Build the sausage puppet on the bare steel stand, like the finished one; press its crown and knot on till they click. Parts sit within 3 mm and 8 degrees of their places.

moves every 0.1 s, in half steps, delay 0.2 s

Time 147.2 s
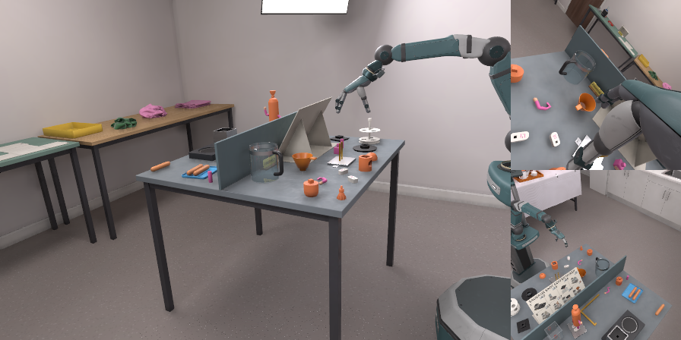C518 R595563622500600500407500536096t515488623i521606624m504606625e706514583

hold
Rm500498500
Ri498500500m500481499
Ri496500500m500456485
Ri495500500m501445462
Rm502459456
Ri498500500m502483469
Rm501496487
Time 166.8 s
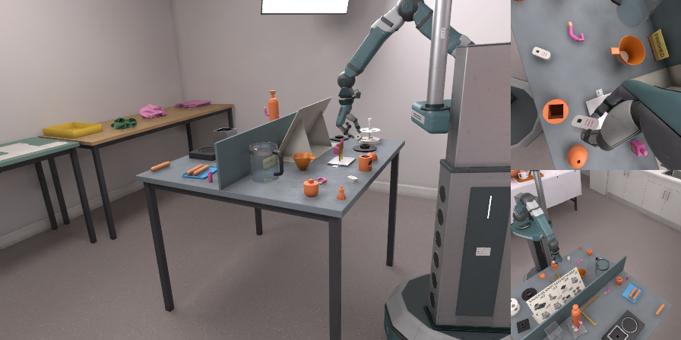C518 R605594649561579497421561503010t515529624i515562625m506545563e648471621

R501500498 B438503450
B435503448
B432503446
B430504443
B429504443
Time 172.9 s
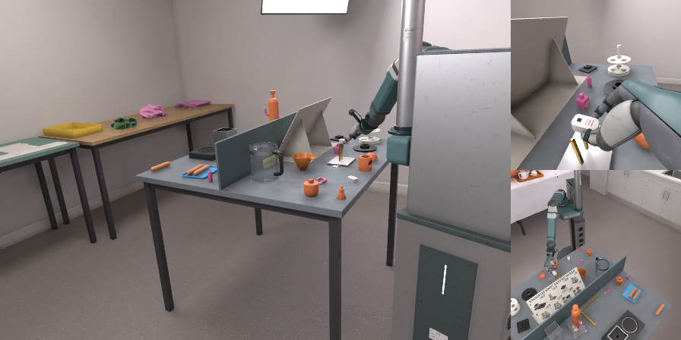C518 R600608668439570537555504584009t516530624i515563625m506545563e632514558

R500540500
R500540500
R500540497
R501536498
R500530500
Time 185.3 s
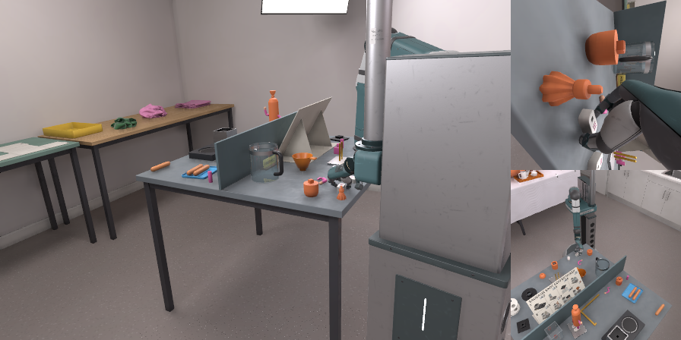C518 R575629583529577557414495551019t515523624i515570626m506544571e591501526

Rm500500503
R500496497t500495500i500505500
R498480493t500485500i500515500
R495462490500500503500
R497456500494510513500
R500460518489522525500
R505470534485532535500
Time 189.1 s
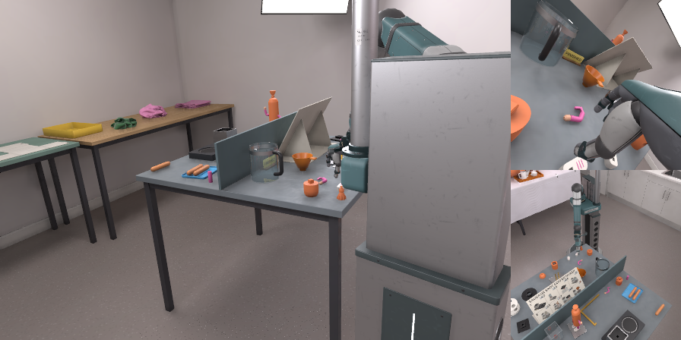C518 R568614589488596525485473595042t515508624i515585626m507544574e591491514

R533514478487544545500
R533514478489544543500
R531514479490540542500
R526510483492532533500
R519508487494522522500
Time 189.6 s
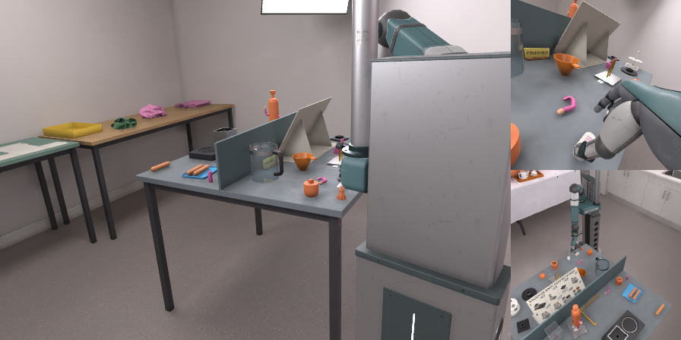C518 R575617583459588525532488594042t515508624i515585626m507544574e595492515

R511504494498512511500
R504502498499504504500
hold
hold
R495516503
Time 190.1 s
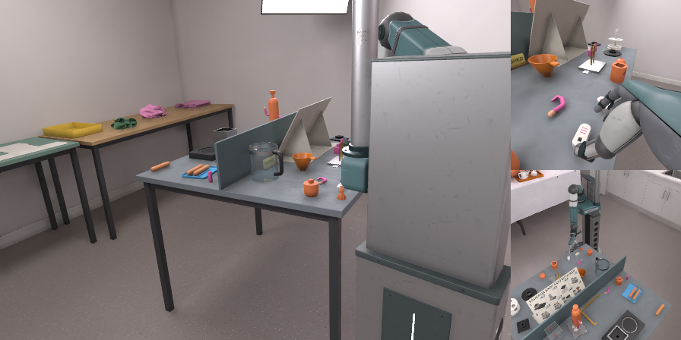C518 R579619580448580530550500587042t515508624i515585626m507544574e597493516

R490532505500498500500
R490536505
R492532506500498500500
R493528505
R495524503
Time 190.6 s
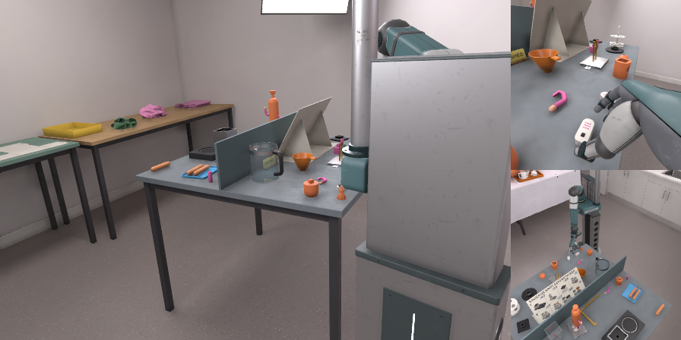C518 R577624581448580529549500587042t515508624i515585626m507544574e596499519

R496514502
hold
hold
hold
Rt500506500i500497500
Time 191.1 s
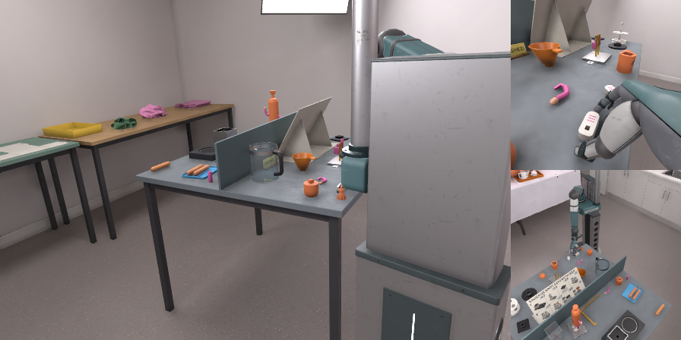C518 R576630582448580529548500588042t515508624i515585626m507544574e595504520

hold
Ri500497500
Rt500504500i500496500
Ri500496500
Rt500503500i500495500
Rt501503500i500495500
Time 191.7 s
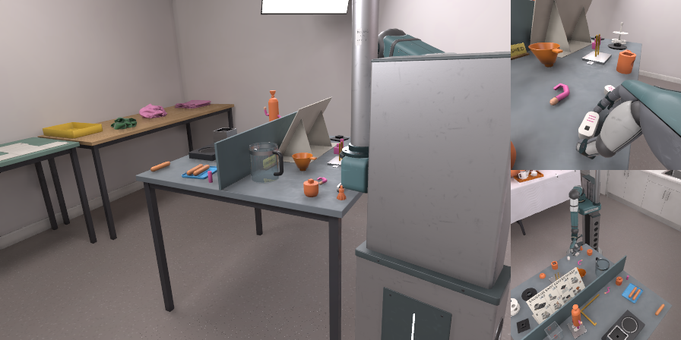C518 R576629582448580529548500588034t515514624i515581626m507544574e595503520

Rt501504500i500494500
Rt500504500i500494500
Ri500495499
Rt500511498i501488497m500500498
Rt501519496i502482495m500500497
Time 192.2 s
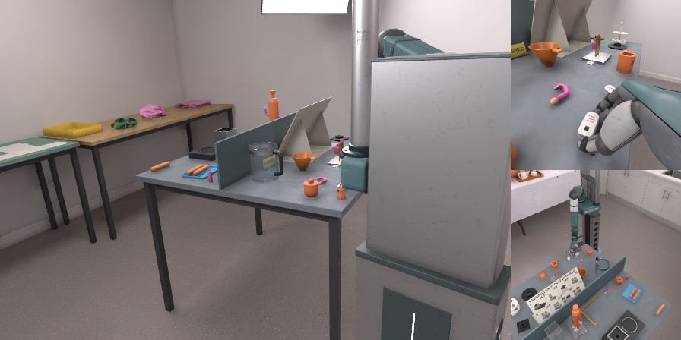C518 R576629582448580529548500588027t515517625i515575626m507544574e595503520

Rt501520496i502481496m500500497
Rt502521496i503480496m500500497
Rm500500497
Ri502480495m500500497
Rm500500497
R500488500
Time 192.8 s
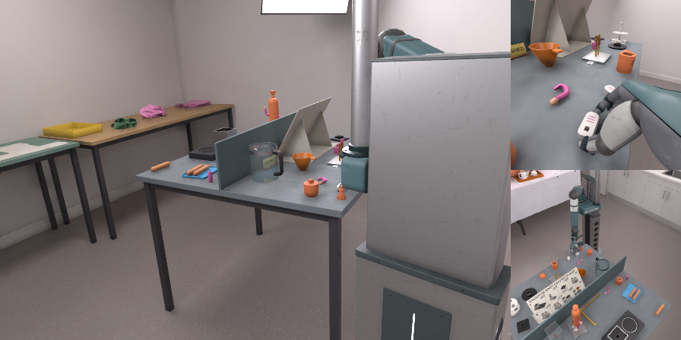C518 R576629582448580529548500588026t515518624i516573626m507544569e595503520

R500468500t502521495m500500497
R499450492498494493500
R496442480492484482500m500500497
R492448469485476474500
R489460458481466467500
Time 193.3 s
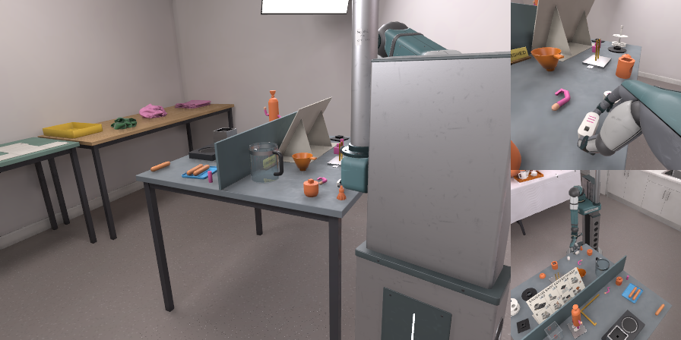C518 R576623581449581527547500588026t515518624i515573625m507544565e596497518

R487468451479458463500
R485470450479454463500
R485470450478454465500
R485472450478452467500
R485472450478450470500
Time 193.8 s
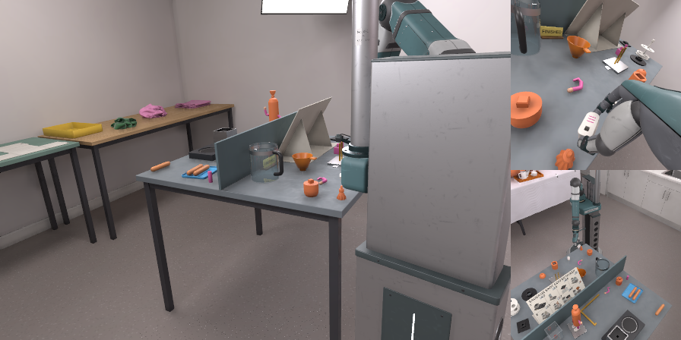C518 R574613569472596500516505599026t515518624i515573625m507544563e595480507

R487472451477450472500
R487474451478448473500t501520496m500501499
R485474450479446476500
R485476450479446479500
R485476450477446480500
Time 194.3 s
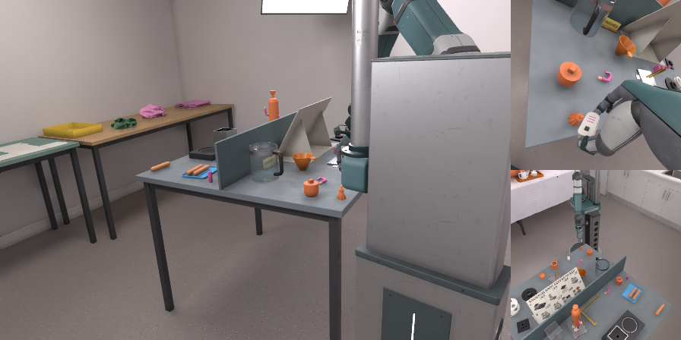C518 R573605554507597475473526593026t515518624i515573625m507544563e592471499

R485478450478446483500
R487478451478446483500
R490480454478446486500
R489482458476444487500
R490486460475444489500
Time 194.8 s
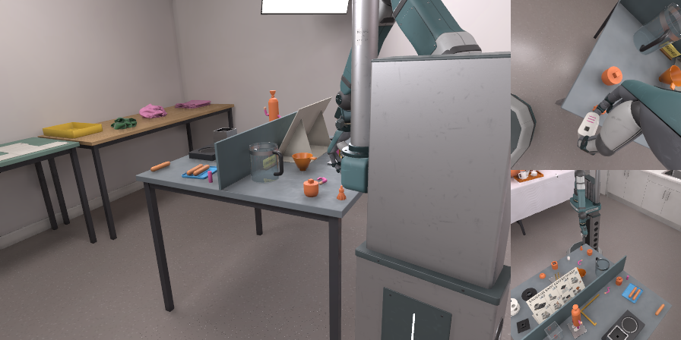C518 R571598540540586469439550561026t515518624i515573625m507545562e589467493

R490490462475446489500
R492492467475446492500t500521495
R494492468474446493500
R495494469473446495500
R497496470471446496500
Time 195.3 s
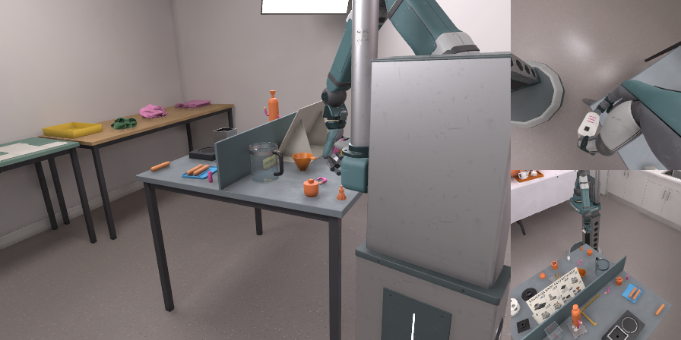C518 R569594530563575479425566511026t515518624i515573625m507545562e583467491

R495496472470446498500
R497496470469448499500
R498494472469448502500
R498494472466450502500
R497494473465450504500
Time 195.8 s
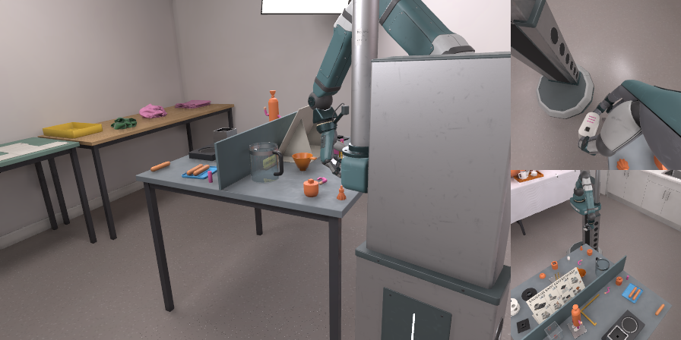C518 R568593522572570495436563455026t514518624i515573625m507545562e577471492

R497494473464452505500
R498494472464454505500
R498494472462454507500
R498494472458454509500
R498494475458458509500
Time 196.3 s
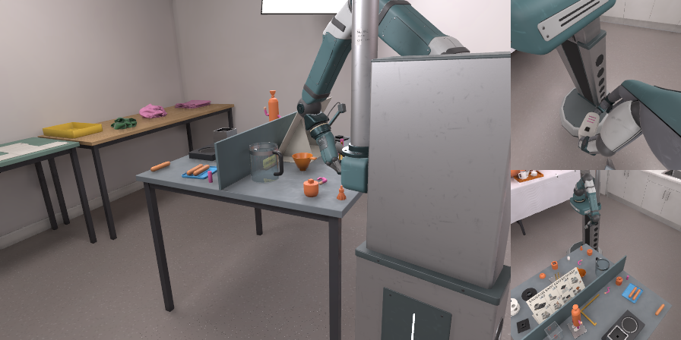C518 R567591514568573505466538414026t514518624i515573625m507545562e571475493

R498494477464466508500
R499496483472474508500
R499498489482484505500
hold
hold
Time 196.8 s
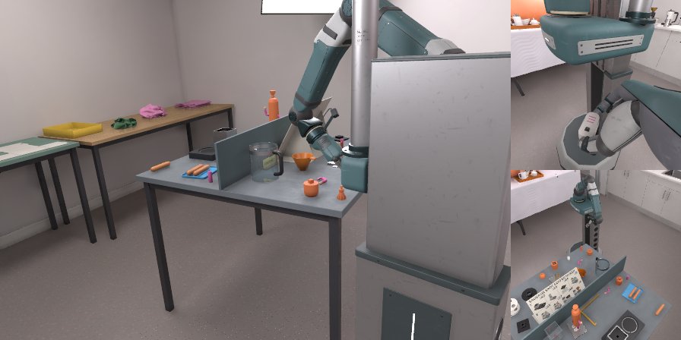C518 R566590508560580502499504400026t514518624i515573625m507545562e566479493

hold
B504500500
B515500500
B531500500
B544500500
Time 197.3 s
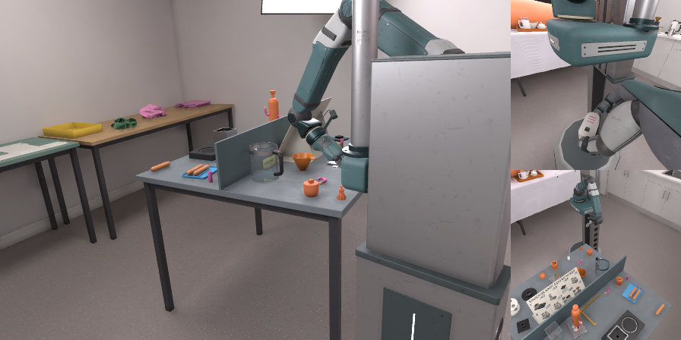C518 R566590507560580501502501400026t514518624i515573625m507545562e566479493

B552500500
B554500500
B551500500
B542500500
B528500499
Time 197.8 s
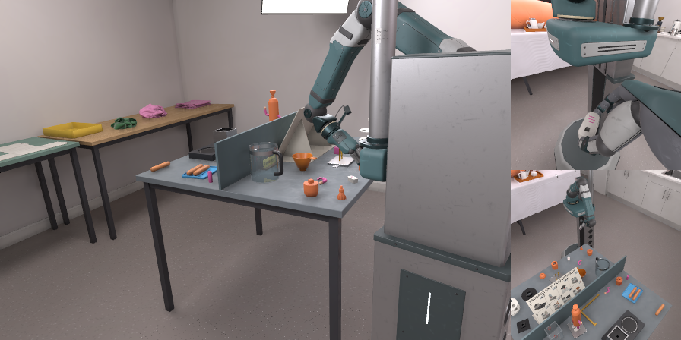C518 R582590525560580501502501400026t514518624i515573625m507545562e582479510

R497498497 B512500500
B504500502
Rt502520496 B506500505
B513500509
B519500513
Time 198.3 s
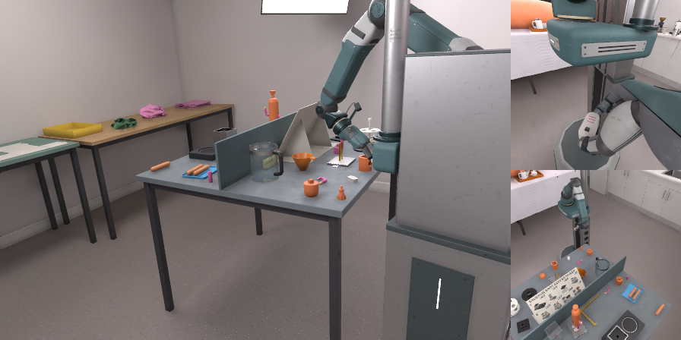C518 R591590534560580501501501400026t514518624i515573625m507545562e592479520

B525500517
B530500521
R500500500 B535501525
B539501528
B544501530
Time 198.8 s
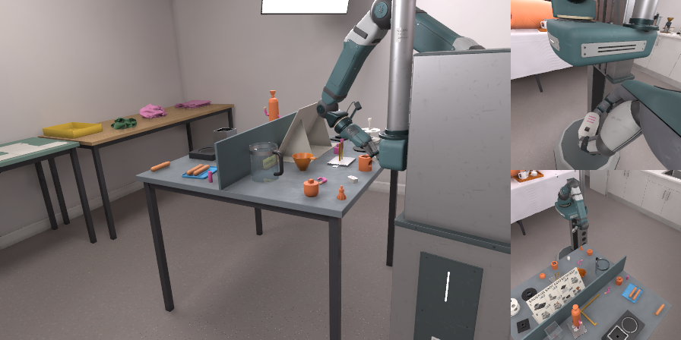C518 R595589541560580505507501400026t514518624i515573625m507545562e596479527

B549501532
B553502536
B556502539
B560502540
B563502542
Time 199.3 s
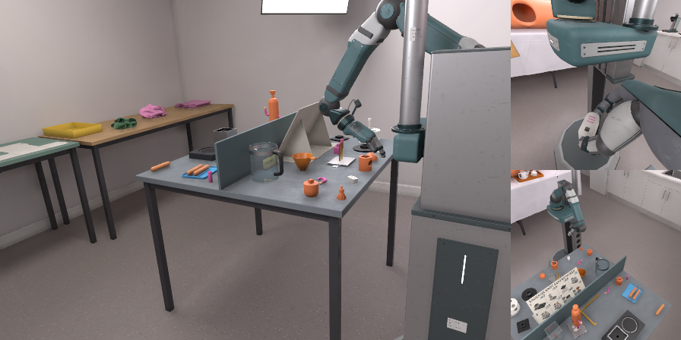C518 R601590556559580512519501402026t514518624i515573625m507545562e604479542

B566503545
B568503547
B570503547
B571503547
B572504549
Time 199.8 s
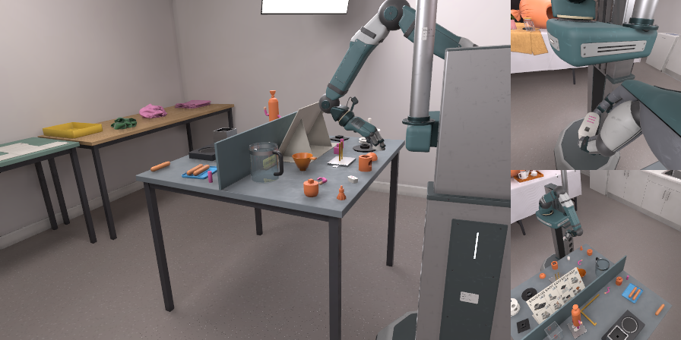C518 R607590578556580522535501406026t514518624i515573625m507545562e612479565

B573504549
B573504548
B572503547
B571503547
B570503547
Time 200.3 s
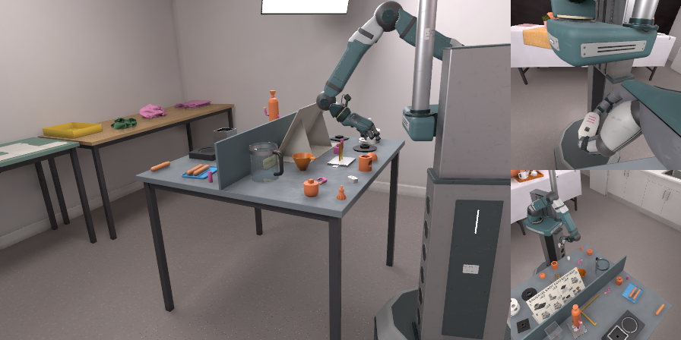C518 R609590604551580532553501415026t514518624i515573625m507545562e616479592

B568504546
B566503544
B564503541
B561503540
B557503538
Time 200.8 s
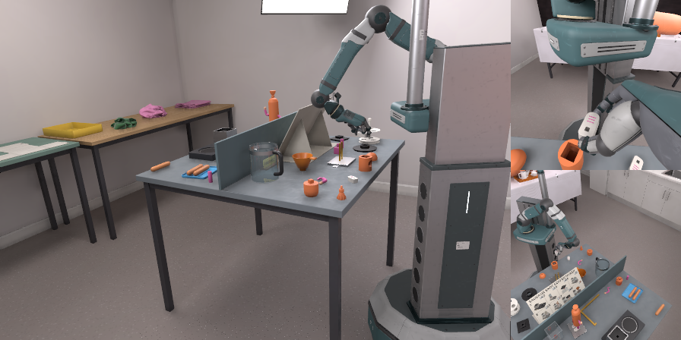C518 R606590629544580540567501426026t514518624i515573625m507545562e616479619

Rt503521496i503481496 B554502535
B550502532
B545502530
B540502527
B536502523
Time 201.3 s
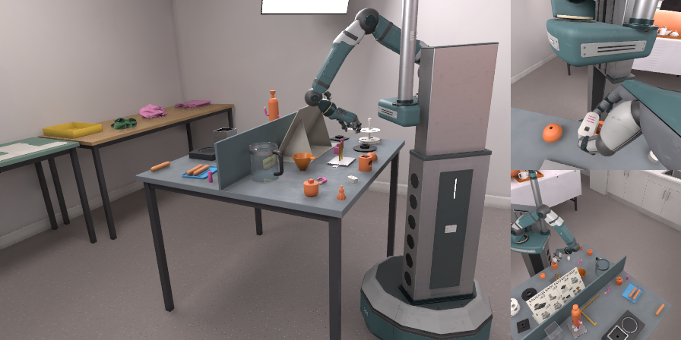C518 R601590649538580546577501436026t515518624i515573626m507545562e612479640

B531501519
R502500501 B525501514
B520501511
B515501508
B509501504
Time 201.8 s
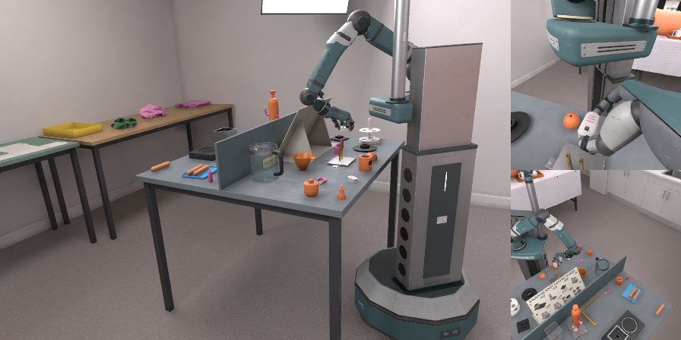C518 R596590661533580550583501444026t515519624i515574626m507545562e608479652

hold
hold
hold
hold
hold
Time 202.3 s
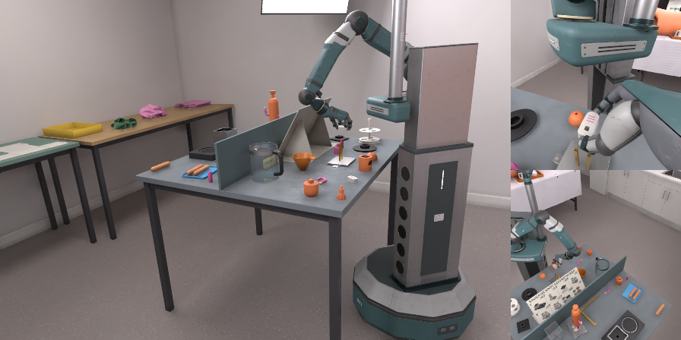C518 R595590664533580550583501445026t515519624i515574626m507545562e607479656

hold
hold
hold
R498514499
R497530497498498499500
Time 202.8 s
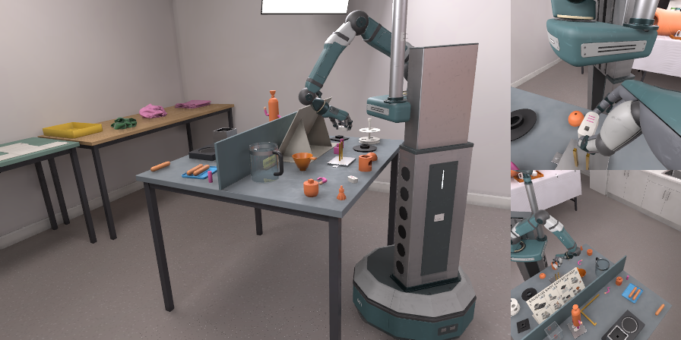C518 R595590663532580550584501445026t515519624i515574626m507545562e607479655

R495544496
R495552496
R498544499500500500500
R500530500
R500514500500500500500
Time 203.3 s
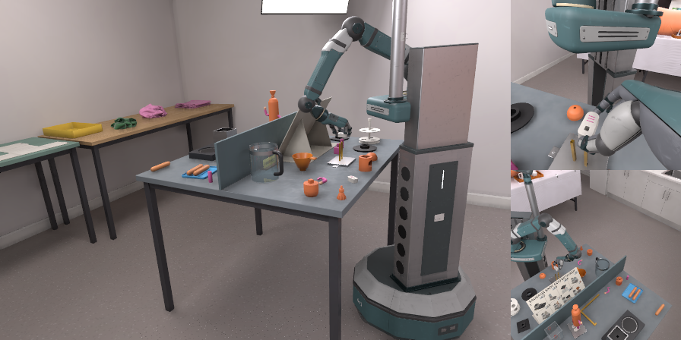C518 R594599663533580550584500446026t515519624i515574626m507545562e602486654

R500504500
hold
hold
R499504502
R497506503
R499504502
